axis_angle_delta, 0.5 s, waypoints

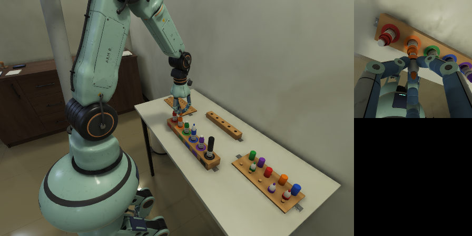R 354 120 145, 0 0 -100, -6 -100 0, 13, tips 0 -13 146, 12 7 146, -14 7 146. Base. Camera -7 -508 609, 39 72 -58, 87 -49 -2

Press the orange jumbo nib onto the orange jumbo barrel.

position: 0.2 0.2 -1.6; gripper: 0.0; thumb: 0.0 1.2 -0.6; index: -1.5 -0.9 -1.0; middle: 1.6 -0.8 -0.9
base: 0.0 0.0 0.0
